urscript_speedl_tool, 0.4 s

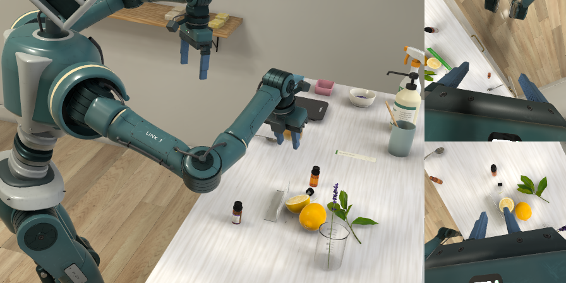R 262 786 1536, 26 91 32, 83 -5 -55, 36. L 1 680 1746, 0 100 0, -47 0 88, 110. Camera 994, 4 46 89, 100 -8 0

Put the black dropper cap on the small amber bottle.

speedl(in_tool([0.082, 0.048, 0.194, -0.19, -0.42, 0.18]), a=5) # right
rq_move(172) # right
speedl(in_tool([0.000, 0.000, 0.000, 0.00, 0.00, 0.00]), a=5) # left
rq_move(0) # left
